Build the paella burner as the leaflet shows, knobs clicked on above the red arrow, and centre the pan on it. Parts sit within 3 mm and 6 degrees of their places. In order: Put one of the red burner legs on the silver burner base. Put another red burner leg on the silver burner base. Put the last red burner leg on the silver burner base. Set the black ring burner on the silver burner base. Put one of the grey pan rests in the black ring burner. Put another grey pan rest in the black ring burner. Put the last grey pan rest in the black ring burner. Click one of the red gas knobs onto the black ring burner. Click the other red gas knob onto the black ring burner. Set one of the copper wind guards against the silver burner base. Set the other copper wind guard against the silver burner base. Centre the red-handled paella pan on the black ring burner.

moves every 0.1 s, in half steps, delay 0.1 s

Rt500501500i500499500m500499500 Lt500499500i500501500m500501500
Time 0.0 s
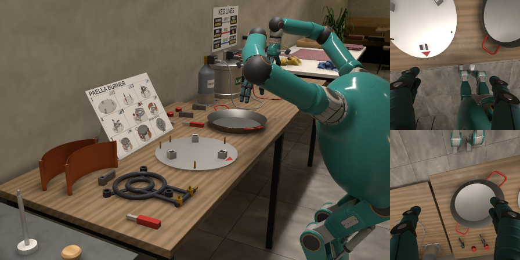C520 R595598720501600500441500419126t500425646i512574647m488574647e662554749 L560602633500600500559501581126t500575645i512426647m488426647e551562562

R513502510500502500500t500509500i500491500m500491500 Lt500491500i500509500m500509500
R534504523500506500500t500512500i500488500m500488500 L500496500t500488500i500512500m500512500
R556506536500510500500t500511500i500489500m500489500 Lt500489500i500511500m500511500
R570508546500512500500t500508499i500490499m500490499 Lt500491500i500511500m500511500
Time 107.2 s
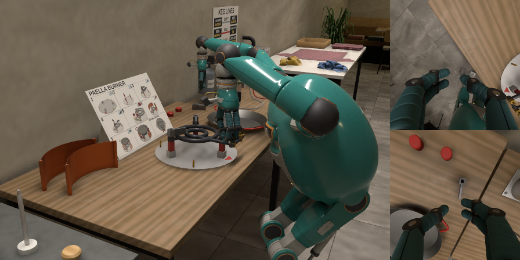C520 R509629772501600500510500599023t500479645i512519646m488519646e579580746 L525603518502600495460505592020t500519646i512482647m488481646e577573477

R500570504499520502500
R500552500502510501500
R501528498500504500500
R500508500
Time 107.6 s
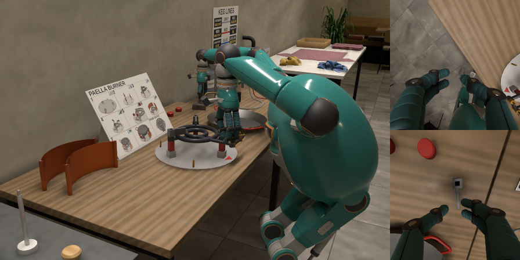C520 R510645774500600500526500597023t500479645i512519646m488519646e579581747 L525603518502600495460505592020t500519646i512482647m488481646e577573477

hold
hold
hold
R494514508502498501500
R489530517502496501500
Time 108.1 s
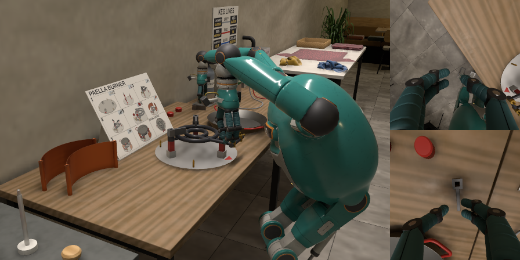C520 R510646774500600500526500596023t500479645i512519646m488519646e579581747 L525603518502600495460505592020t500519646i512482647m488481646e577573477

R490536513502496501500
R495534507
R500530500
R502522501
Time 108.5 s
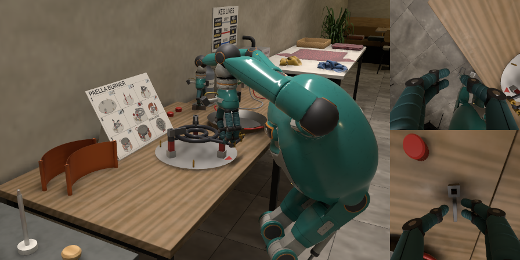C520 R508654776500600501524499597023t500479645i512519646m488519646e575582746 L525603518502600495460505592020t500519646i512482647m488481646e577573477

R500512500
hold
hold
R500500500
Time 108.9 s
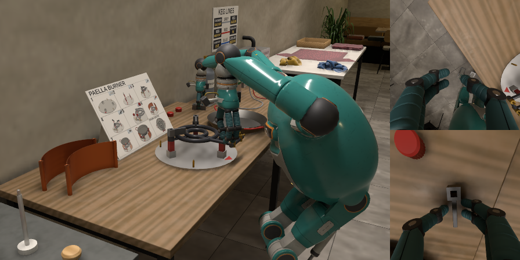C520 R508657776500600501524499597023t500479645i512519646m488519646e575582746 L525603518502600495460505592020t500519646i512482647m488481646e577573477

Rt500504500i500496500m500497500
Rt500505500m500496500
Ri500495500
Rt500505500i500495500m500496500
Rt500505500i500495500m500496500
Ri500495500m500496500
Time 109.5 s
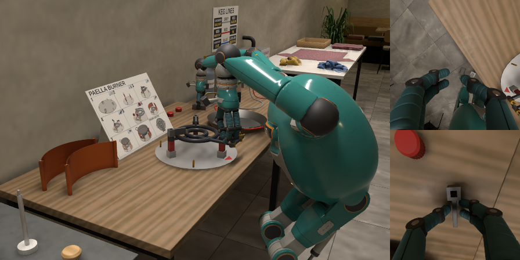C520 R508657777500600501524499597014t500485645i512514646m488516646e575582746 L525603518502600495460505592020t500519646i512482647m488481646e577573477

Rt500505500i500495500m500496500
Rt500499500i500495500m500496500
Rt500499500i500500499m500496500
Ri500500499m500495500
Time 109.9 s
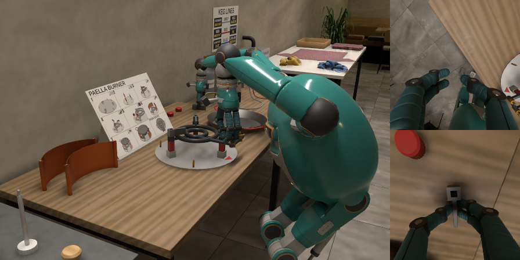C520 R508657777500600501524499597006t500487646i512510647m488511646e575582746 L525603518502600495460505592020t500519646i512482647m488481646e577573477

Rm500495500
Rt500512495i500490497m500493497
Rt500524488i500481492m500485492
Rt500532480i500475487m500478487
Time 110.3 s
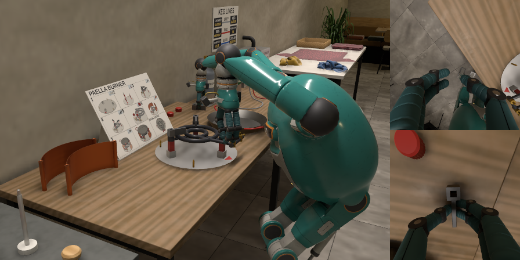C520 R508657777500600501524499597004t500488645i512509646m488508647e575582746 L525603518502600495460505592020t500519646i512482647m488481646e577573477

Rt500530481
Rm500478487
R500496500t500529482
R501474498
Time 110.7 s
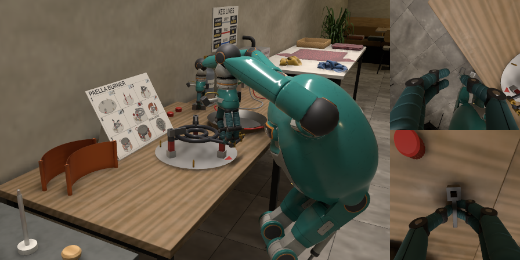C520 R508657777500600501524499597002t500490645i512508646m488508646e575582746 L525603518502600495460505592020t500519646i512482647m488481646e577573477

R500450494500496500500
R502434479499484502500
R502424464498472499500
R504416454498462499500
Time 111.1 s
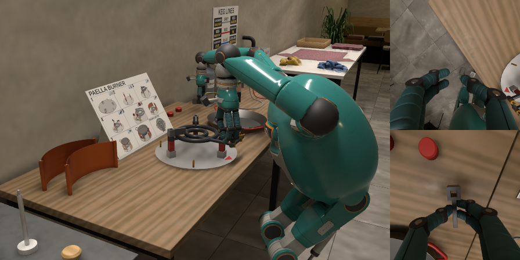C520 R508645773499600501516500599002t500490645i512508646m488508646e578581747 L525603518502600495460505592020t500519646i512482647m488481646e577573477

R504410448500454500500
R506412444500452500500e512504503
R504416437498452499500
R505422426498452499500
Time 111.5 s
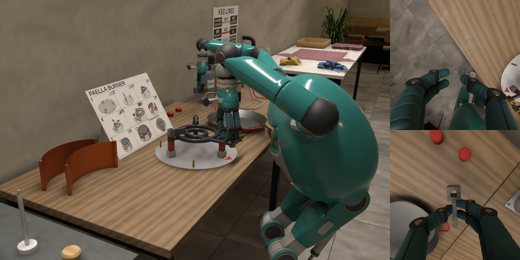C520 R509626762499600500482499598002t500490645i512508646m488508646e582581747 L525604518502600495460505592020t500519646i512482647m488481646e577573477

R506434418501452498500
R508448408500452500500
R508458402498452499500
R509470400498454499500
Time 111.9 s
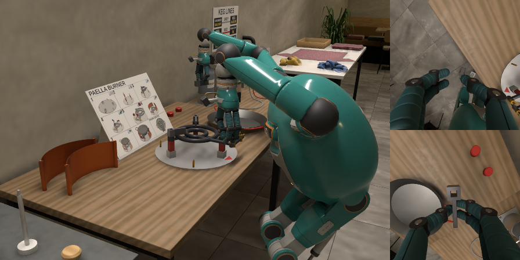C520 R511612743499600501447499585002t500490645i512508646m488508646e582580747 L525603518502600495460505592020t500519646i512482647m488481646e577573477

R509478395498454499500
R509486394498452499500
R509494394498452499500
R509498394498452499500
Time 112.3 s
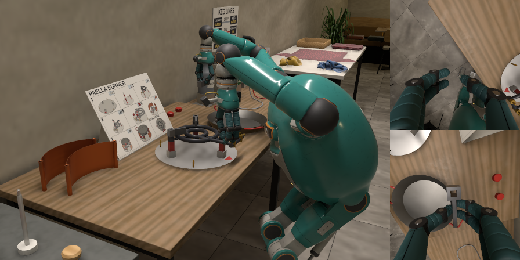C520 R513608720499600501420499560002t500490645i512508646m488508646e579578746 L525603518502600495460505592020t500519646i512482647m488481646e577573477

R509498394498454499500t500528483i500475487
R510498392498452499500
R510498392498452499500
R510500392498454499500e445470471
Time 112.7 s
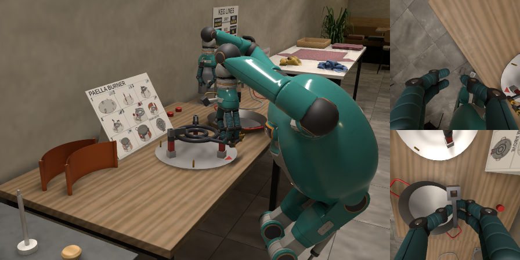C520 R515608697499600500404499528002t500490645i512508646m488508646e571575743 L525603518502600495460505592020t500519646i512482647m488481646e577573477

R510500392500454500500e445464466
R509498394500454500500
R509500394498452499500
R509498395498452499500
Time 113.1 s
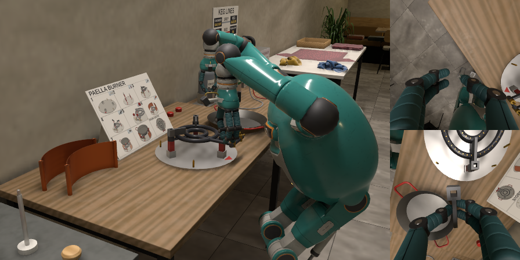C520 R517608673500600501400500492002t500490645i512508646m488508646e557568736 L525603518502600495460505592020t500519646i512482647m488481646e577573477

R511498394498452499500
R511498394500454500500e438468431
R509500394500452500500e439468423
R509502394500452500500e440476419
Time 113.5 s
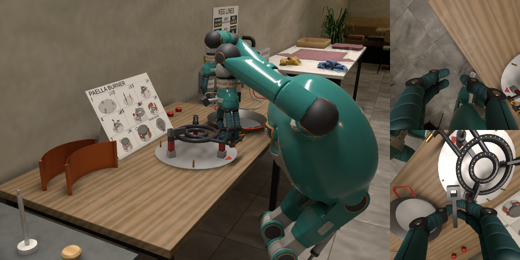C520 R519608650500600501410500456002t500490645i512508646m488508646e542561722 L525604518502600495460505592020t500519646i512482647m488481646e577573477

R509508395498454499500e445484414
R510518398497454501500e450490412
R510526402499454502500i500475486e452498413
R508538419500458500500e458510424
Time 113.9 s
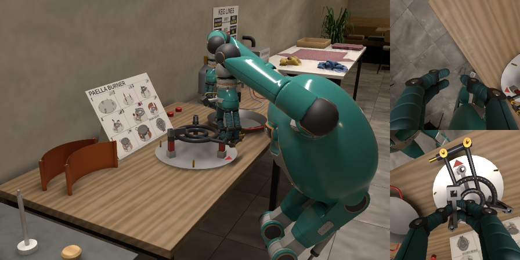C520 R521611626500600501432500427002t500490645i512508646m488508646e530557703 L525603518502600495460505592020t500519646i512482647m488481646e577573477

R506548440498464499500e468518446
R503550467497474501500
R500544489499486502500
R500526500
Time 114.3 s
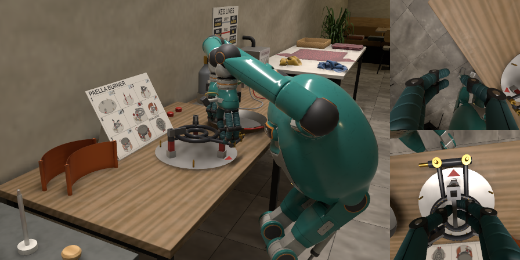C520 R522621615500600500451500413002t500490645i512508646m488508646e522560690 L525604518502600495460505592020t500519646i512482647m488481646e577573477

R502508501
R500500500
hold
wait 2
R500502500
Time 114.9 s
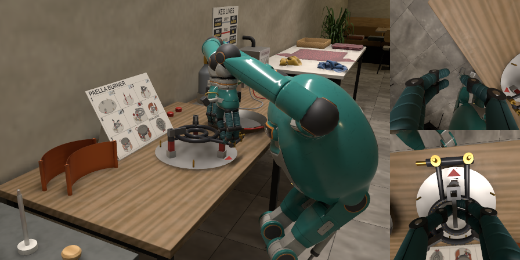C520 R522624615500600500452500412002t500490645i512508646m488508646e521562690 L525603518502600495460505592020t500519646i512482647m488481646e577573477

R500504500501500498500t500528484i500474485
R500506500
R498508499
R500508500
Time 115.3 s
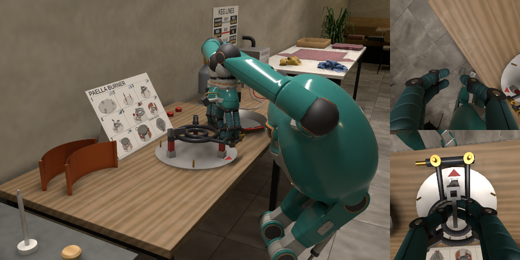C520 R522625615500600500452501412002t500489645i512508646m488508646e521562690 L525603518502600495460505592020t500519646i512482647m488481646e577573477

R500508500
R500510500
R500510500
R499510502
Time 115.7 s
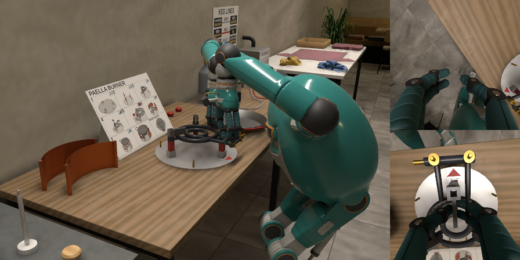C520 R522627615500600500452500412002t500489645i512508646m488508646e520564689 L525603518502600495460505592020t500519646i512482647m488481646e577573477

R499510502
R499510502
R499512502
R499512502
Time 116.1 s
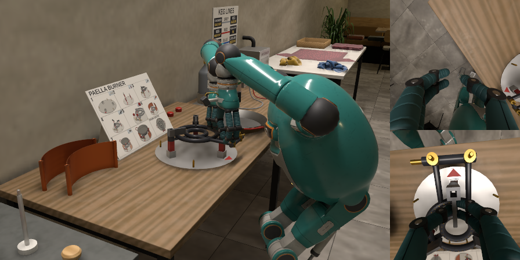C520 R522629615501600500452500412002t500489645i512508646m488508646e519565689 L525603518502600495460505592020t500519646i512482647m488481646e577573477

R499510502
R499510502
R499512502
R499512502
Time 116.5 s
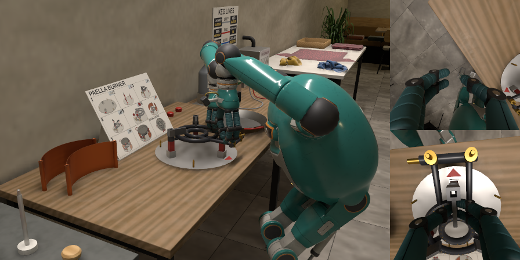C520 R522631615501600500452500413002t500489645i512508646m488508646e519566689 L525603518502600495460505592020t500519646i512482647m488481646e577573477

R499510502
hold
hold
Rt500522489i500480490m500483492
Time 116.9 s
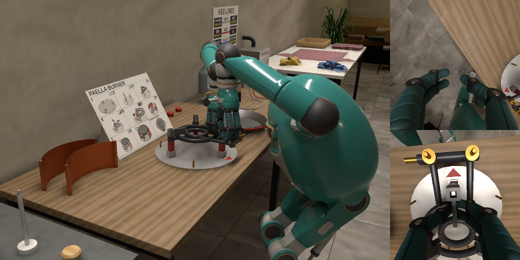C520 R522633615501600500452500413002t500489645i512508646m488508646e518567689 L525603518502600495460505592020t500519646i512482647m488481646e577573477

Rt500508497i500493497m500494498
Rt500499500i500501500m500501500
Rt500498500i500502500m500502500
Rt500497500i500503500m500503500
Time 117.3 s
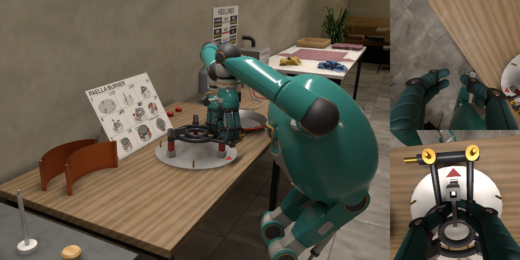C520 R522633615501600500452500413005t500488645i512509646m488509646e518567689 L525603518502600495460505592020t500519646i512482647m488481646e577573477

R499498502t500496500i500504500m500504500
R499474502t500487500i500514500m500514500
R497446503t500480500i500521500m500521500e515472506
R490428520500504500500t500484500e524466521
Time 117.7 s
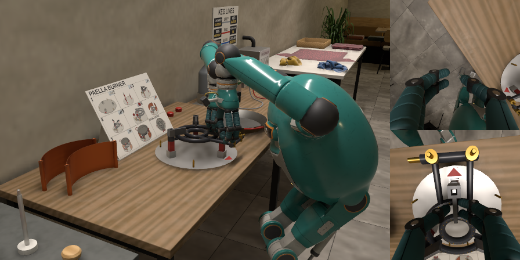C520 R522629615500600500452501412020t500480645i512517646m488517646e519566690 L525604518502600495460505592020t500519646i512482647m488481646e577573477

R484420539500508500500i500512500e529470540
R476426564500512500500e534480559
R468440582500512500500e537492572
R464460593500512500500e540506577
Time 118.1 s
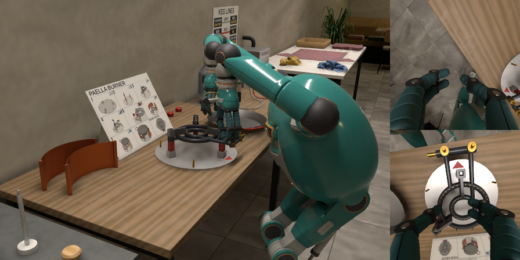C520 R518613626500600500446500416048t500467645i512532646m488532646e525560698 L525603518502600495460505592020t500519646i512482647m488481646e577573477

R461476599500512500500e540514575
R458486602500512500500e540518571
R457492604502512501500e541520564
R458498602503512499500e539522557
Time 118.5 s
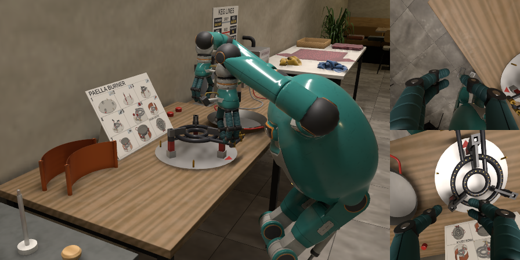C520 R509608648500600499438499421049t500467645i512532646m488532646e535562715 L525603518502600495460505592020t500519646i512482647m488481646e577573477

R458500602500512500500e540522551
R456500601500512500500e538518544
R456500605502512501500
R457500604502512501500
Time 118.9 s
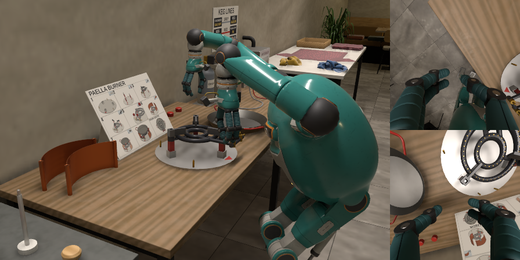C520 R499608671501600499431500427049t500467645i512532646m488532646e544567727 L525603518502600495460505592020t500519646i512482647m488481646e577573477

R458500602502512501500
R458500602502512501500
R457502604502512501500
R458500602501512503500
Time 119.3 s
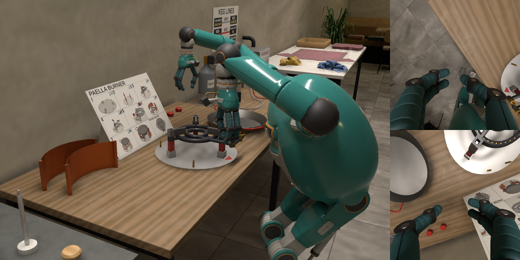C520 R490608694501600500425500434049t500467645i512532646m488532646e549571733 L525603518502600495460505592020t500519646i512482647m488481646e577573477

R458500602501514503500e505502504
R457502604502514501500e498502499
R458506602502512501500e487504495
R459518600502512501500e486504492
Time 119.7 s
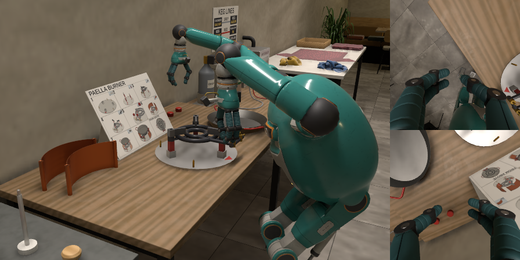C520 R481608717501600499418500442049t500467645i512532646m488532646e550572734 L525603518502600495460505592020t500519646i512482647m488481646e577573477

R458532595504512502500
R463550584504512502500
R467570575502512501500
R474588558501512503500
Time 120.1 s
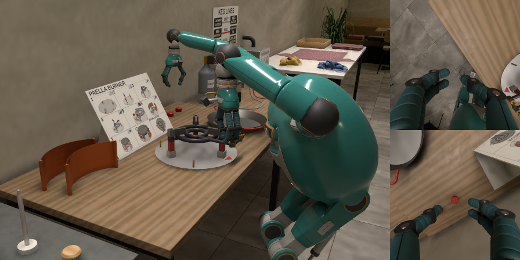C520 R473617737501600500413501450049t500467645i512532646m488532646e546575732 L525603518502600495460505592020t500519646i512482647m488481646e577573477

R481596540501512503500
R488594523502510501500
R492586510502508501500
R497572503501506503500
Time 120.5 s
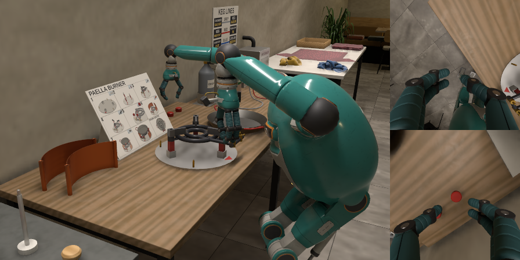C520 R470638745501600500410501457049t500467645i512532646m488532646e543582732 L525603518502600495460505592020t500519646i512482647m488481646e577573477

R500554500499504502500
R500528500500502500500
Re499496497
hold
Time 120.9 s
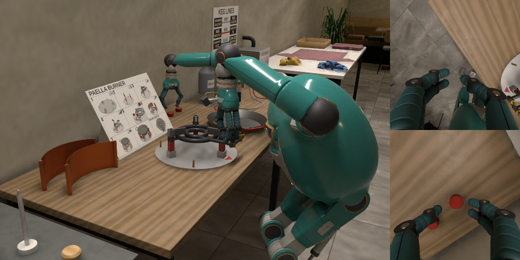C520 R469647745501600500408500460049t500467645i512532646m488532646e543586733 L525603518502600495460505592020t500519646i512482647m488481646e577573477

hold
hold
R498520504
R495538507499500502500
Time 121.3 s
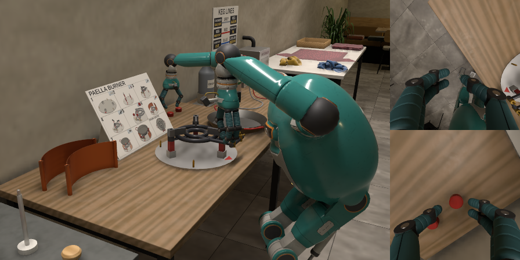C520 R469648745500600500408500460049t500467645i512532646m488532646e543585733 L525603518502600495460505592020t500519646i512482647m488481646e577573477

R494540504
R497534503
R499526502
R500520500
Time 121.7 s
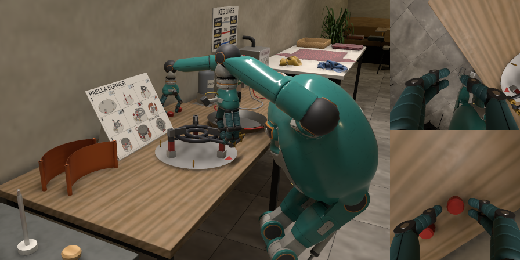C520 R469656746500600500408500460049t500467645i512532646m488532646e542589733 L525603518502600495460505592020t500519646i512482647m488481646e577573477

R501512498
hold
R500500500
hold
Rt500504500i500496500m500496500
Rt500505500m500495500
Rt500505500i500496500
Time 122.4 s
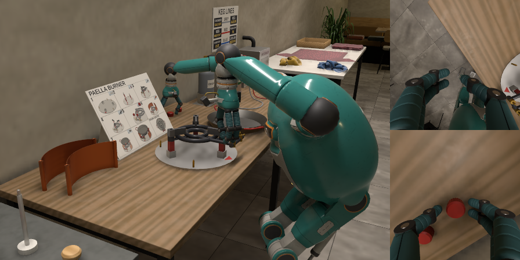C520 R469658746500600500408499460048t500467645i512532646m488532646e542590733 L525603518502600495460505592020t500519646i512482647m488481646e577573477

Rt500505500i500496500m500495500
Rt500505500i500496500m500495500
Rt500505500i500496500m500495500
Rt500505500i500496500m500495500
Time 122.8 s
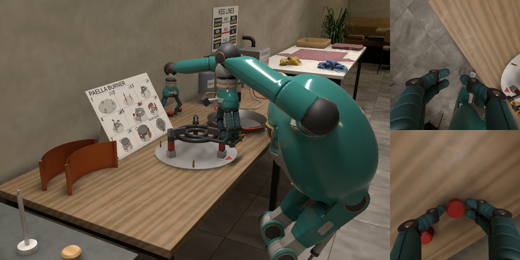C520 R469658746500600500408499460036t500474645i512527646m488526646e542590733 L525603518502600495460505592020t500519646i512482647m488481646e577573477

Rt500505500i500496500m500495500
Rt500499500i500496501m500501500
Rt500499500i500496501m500501500
Rt500508497i500497499m500494498
Rt500521493i500489496m500485496
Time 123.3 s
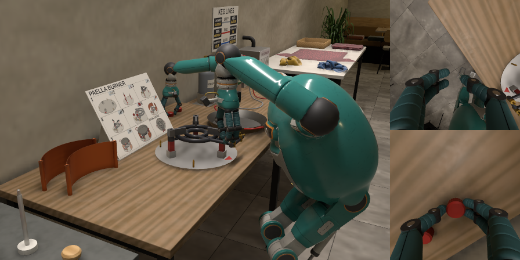C520 R468658746499600500408499460032t500475646i512523647m488524647e542590733 L525603518502600495460505592020t500519646i512482647m488481646e577573477

R500496500t500523491i500487495m500483495
R501474498t500522491i500485494m500482494
R502448494t500522490i500484494m500480493
R510430480500502500500i500483494
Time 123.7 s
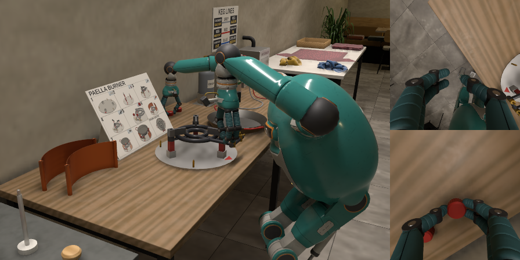C520 R468656746500600500408499460026t500479645i512522646m488523647e542589733 L525604518502600495460505592020t500519646i512482647m488481646e577573477

R516420466500504500500t500522490m500479493
R521412455498506499500t500523490i500482494e524460505
R522408451498508499500t500525489i500481493m500477492
R527412446501506498500t500526488i500479492m500476491
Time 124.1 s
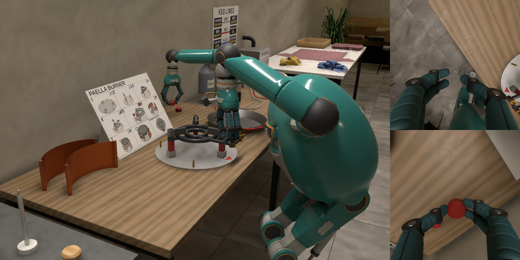C520 R472638739499600500407499462026t500480645i512522646m488523646e547582735 L525604518502600495460505592020t500519646i512482647m488481646e577573477

R530416439501506498500t500529486i500477491m500474490
R533428431498508499500t500530485m500473489
R537440422498506499500
R540452413498506499500t500529485
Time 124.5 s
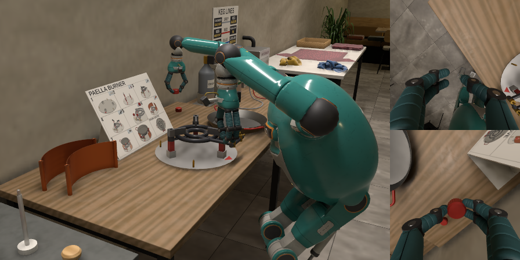C520 R478620726499600500405499467025t500480645i512522646m488523646e551576736 L525603518502600495460505592020t500519646i512482647m488481646e577574477

R543462407499506497500
R543476405499506497500e503486497
R542484403496506498500e500482494
R545492402496506498500
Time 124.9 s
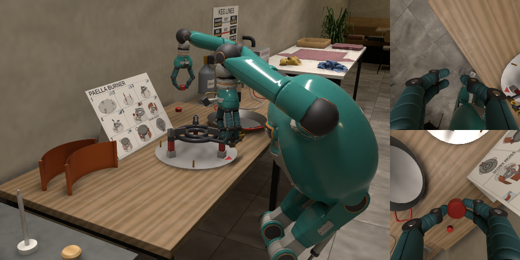C520 R487611706499600501404499472025t500480644i512522646m488523646e553573736 L525603518502600495460505592020t500519646i512482647m488481646e577573477

R545496402499506497500
R545498402499508497500
R545500402498508499500
R547500402498506499500
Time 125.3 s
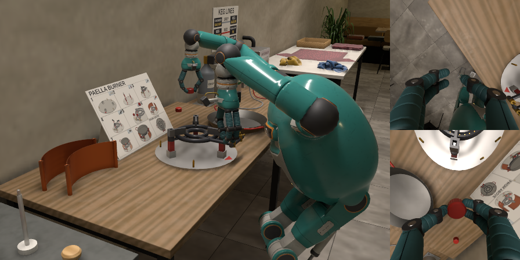C520 R497610685500600500403500477025t500480644i512522646m488523646e551570733 L525604518502600495460505592020t500519646i512482647m488481646e577573477

R546498404498506499500
R544500404498506499500e468474463
R547500402499506497500
R548500401498506499500
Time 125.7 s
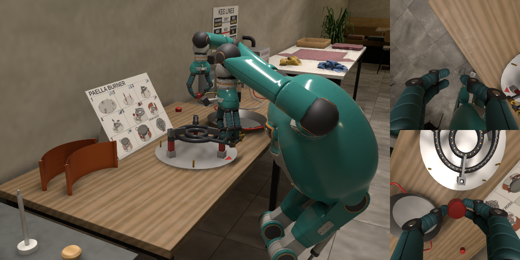C520 R507610663499600500402499481025t500480644i512522646m488523646e544566727 L525603518502600495460505592020t500519646i512482647m488481646e577573477

R545500402500508500500
R545500402500508500500t500529486i500476490
R547500402498506499500e465468427
R547500402498506499500e470464421
